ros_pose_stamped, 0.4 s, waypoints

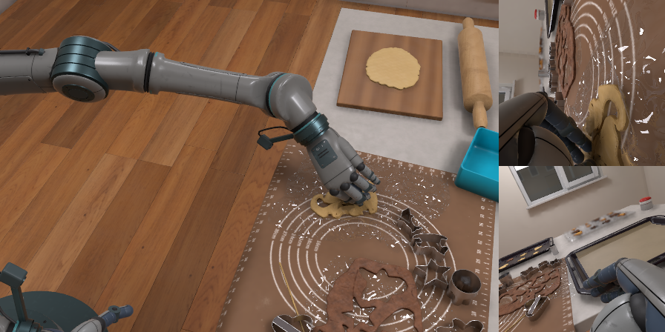R 537 -213 82, 61 61 -50, 72 -69 4, 93, tips 15 -10 122, 21 103 119, 4 105 123, -13 105 119, -28 101 98. L 828 128 17, 64 16 -75, -27 96 -2, 5, tips 15 -38 121, 21 -60 122, 4 -56 123, -12 -52 120, -28 -54 107. Camera 712 -517 732, -8 70 -71, 99 11 -1
right_pose: {position: {x: 0.5374, y: -0.2134, z: 0.0820}, orientation: {x: -0.792, y: -0.349, z: -0.468, w: 0.181}}
right_gripper: {position: 0.0931}
right_thumb: {thumb_x: 0.0148, thumb_y: -0.0097, thumb_z: 0.1220}
right_index: {index_x: 0.0213, index_y: 0.1034, index_z: 0.1191}
right_middle: {middle_x: 0.0039, middle_y: 0.1051, middle_z: 0.1229}
right_ring: {ring_x: -0.0126, ring_y: 0.1054, ring_z: 0.1195}
right_little: {little_x: -0.0284, little_y: 0.1015, little_z: 0.0984}
left_pose: {position: {x: 0.8282, y: 0.1277, z: 0.0167}, orientation: {x: -0.132, y: 0.927, z: 0.037, w: 0.349}}
left_gripper: {position: 0.0051}
left_thumb: {thumb_x: 0.0145, thumb_y: -0.0379, thumb_z: 0.1214}
left_index: {index_x: 0.0209, index_y: -0.0598, index_z: 0.1222}
left_middle: {middle_x: 0.0045, middle_y: -0.0562, middle_z: 0.1229}
left_ring: {ring_x: -0.0123, ring_y: -0.0525, ring_z: 0.1197}
left_little: {little_x: -0.0276, little_y: -0.0542, little_z: 0.1070}

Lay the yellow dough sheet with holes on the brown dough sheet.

right_pose: {position: {x: 0.5376, y: -0.2130, z: 0.0820}, orientation: {x: -0.792, y: -0.349, z: -0.468, w: 0.181}}
left_pose: {position: {x: 0.8279, y: 0.1283, z: 0.0368}, orientation: {x: -0.132, y: 0.927, z: 0.038, w: 0.348}}
left_gripper: {position: 0.0271}
left_thumb: {thumb_x: 0.0150, thumb_y: -0.0250, thumb_z: 0.1225}
left_index: {index_x: 0.0210, index_y: -0.0708, index_z: 0.1232}
left_middle: {middle_x: 0.0043, middle_y: -0.0696, middle_z: 0.1229}
left_ring: {ring_x: -0.0124, ring_y: -0.0661, ring_z: 0.1197}
left_little: {little_x: -0.0278, little_y: -0.0698, little_z: 0.1082}
